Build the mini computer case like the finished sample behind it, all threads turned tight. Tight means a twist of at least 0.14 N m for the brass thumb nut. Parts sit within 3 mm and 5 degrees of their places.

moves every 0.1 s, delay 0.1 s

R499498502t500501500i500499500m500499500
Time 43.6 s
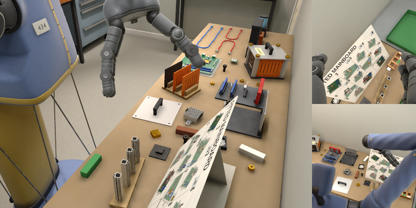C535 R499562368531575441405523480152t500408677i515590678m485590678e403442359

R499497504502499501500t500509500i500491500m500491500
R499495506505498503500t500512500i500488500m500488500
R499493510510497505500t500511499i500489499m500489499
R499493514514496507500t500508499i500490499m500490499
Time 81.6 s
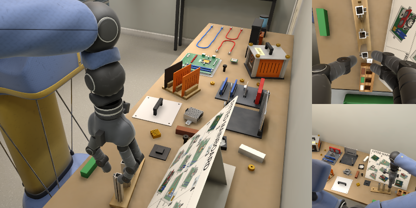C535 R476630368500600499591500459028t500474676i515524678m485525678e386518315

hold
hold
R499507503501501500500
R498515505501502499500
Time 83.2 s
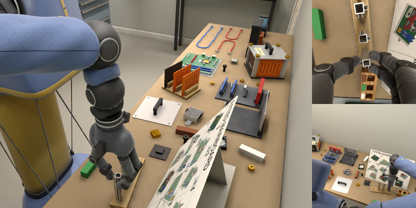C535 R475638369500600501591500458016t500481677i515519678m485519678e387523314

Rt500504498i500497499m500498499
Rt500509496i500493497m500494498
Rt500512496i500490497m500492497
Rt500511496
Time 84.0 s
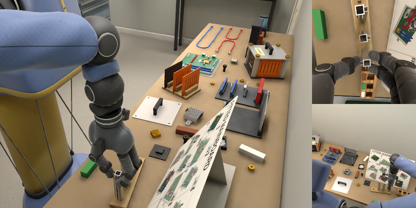C535 R475635369501600501591500458013t500483676i515518678m485518677e386522314

R499463501
R500458503e492485504
R505457507500498501500e499470509
R511461513500496501500e508465512
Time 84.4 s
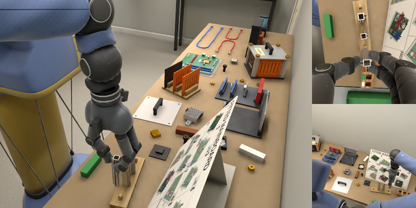C535 R476620370501600501591500458013t500483676i515518678m485518677e383516316

R518467521500493500500e518469513
R523473527500491500500e527476513
R529480533500488500500e538478516
R534487539500486500500e545480518
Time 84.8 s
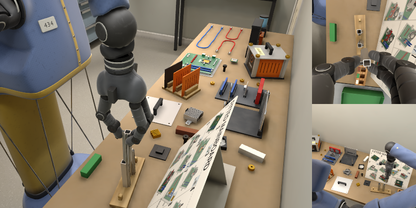C535 R484607379500600501595500468013t500483676i515518678m485518677e391502322

R537491542500486500500e549482520
R537493542500485500500e549485521
R537494542500485499500e547487522
R536495541501486499500e544490523
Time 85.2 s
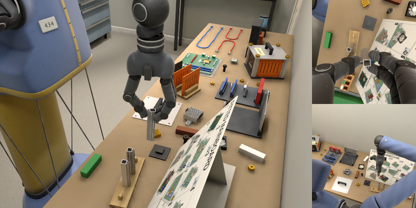C535 R500604396499600500599501490013t500483676i515518678m485518677e413492331

R536495542501485499500e544491525
R536495541500485500500e543493525
R537495541500485499500e543493528
R536496541500486499500e540495529
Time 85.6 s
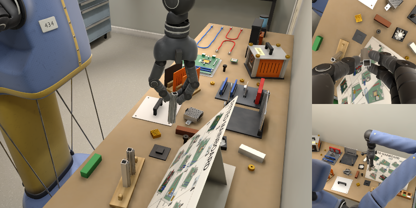C535 R515603413499600500599501511013t500483676i515518678m485518677e433487344

R536496541501486499500e540496531
R536497541501485499500e538497532
R536497541500485499500e538497534
R536498542500485499500e538499536
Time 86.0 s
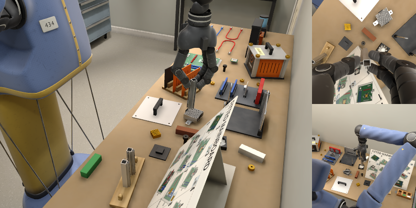C535 R531602430499600501594501533013t500483676i515518678m485518677e450483358

R537497542500485499500e536499537
R536497541500486499500e533500538
R536498541500486499500e532501540
R535499541501486499500e531502541
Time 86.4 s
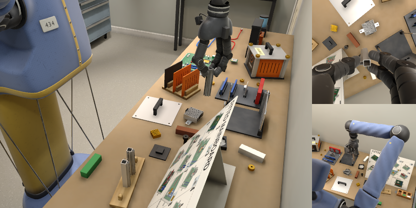C535 R547601447499600500585501552013t500483676i515518678m485518677e466482376

R536499541501485499500
R536499541500485499500
R537499542500485499500
R536499541500486499500
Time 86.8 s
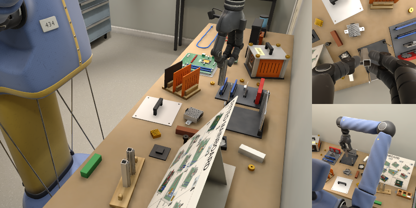C535 R563601464499600500572501570013t500483676i515518678m485518677e479483395

R531501535500488499500
R525503530500489499500
R519508522500492499500
R513511516500495499500
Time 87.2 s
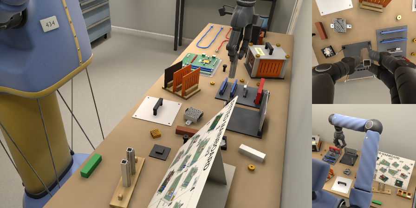C535 R575603478498600500558501581013t500483676i515518678m485518677e489486413

R506511509500497499500
R502509503
R499505500
R498502500
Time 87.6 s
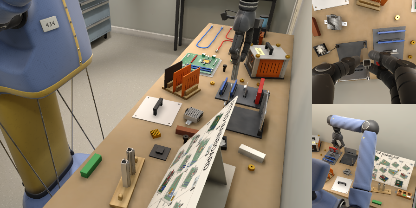C535 R578608481499600500555500583013t500483676i515518678m485518677e492489418

R499500501t500509497i500489496m500493498
hold
hold
hold
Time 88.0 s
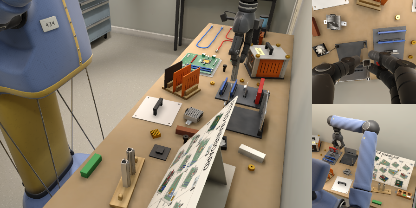C535 R578608481499600500555500583013t500482676i515518678m485518677e492490417

R499502501501498500500
R499507500502495500500
R499510500
R499512500501499500500
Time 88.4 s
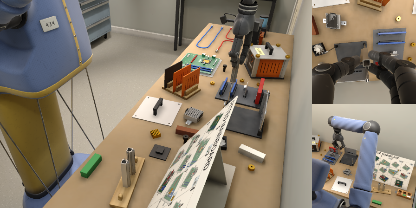C535 R578610481499600502552499586013t500482676i515518678m485518677e493491416

R499519501
R499529501
R499537502e512523502
R499540502e512524502
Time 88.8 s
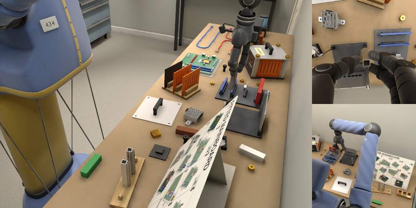C535 R578620481499600503552498586013t500482676i515518678m485518677e495496414

R499534502
R499525501
R499519501
R499516501
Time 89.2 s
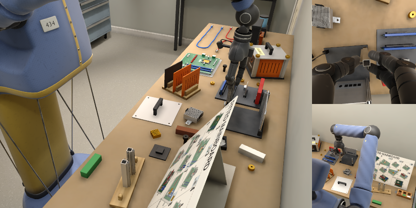C535 R578634481499600503552498586013t500482676i515518678m485518677e499505414

R499512501
R500508501
R499504501
R499501501
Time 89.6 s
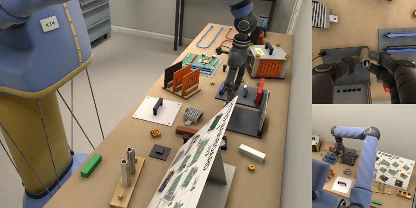C535 R578639481499600503552498586013t500482676i515518678m485518677e500509413

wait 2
Rt500508497i500493497m500495498
Rt500503499i500497499m500498499
Rt500499500i500501500m500501500
Rt500498500i500502500m500502500
Rt500497500i500503500m500503500
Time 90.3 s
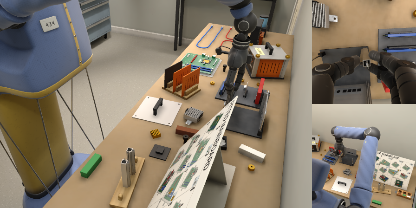C535 R578640481499600503552498586016t500481677i515519678m485519677e500509413

Rt500496500i500504500m500504500
Rt500494500i500505500m500505500
hold
Ri500502500m500502501
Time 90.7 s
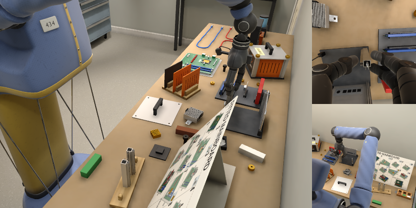C535 R578640481499600503552498586026t500476677i515524678m485523677e500509413

hold
R500498501
R500494501
R499488501
R499480502e497489505
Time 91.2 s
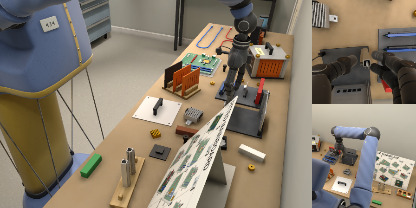C535 R578639481499600503552498586029t500474677i515525678m485525678e500509413

R498475501
R493477496500498498500
R487483490500496496500
R480487482499494493500
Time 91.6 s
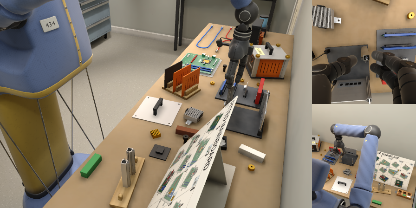C535 R577631480500600503551497586029t500474677i515525678m485525678e497502412

R473491476499492490500e476483459
R466493470499489487500e468481450
R460495465498488485500e463483446
R457496463496488485500e462486449
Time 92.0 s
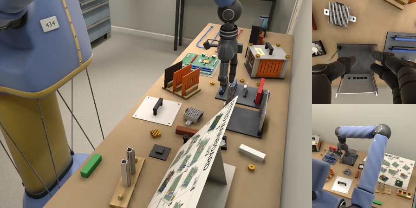C535 R567627470514599503539492592029t500474677i515525678m485525678e486494395

R457497464495488486500t500501500m500499500e463488454
R458497464494488488500i500499500e463489459
R458498463493488491500e464491463
R459498464492488494500e466492467
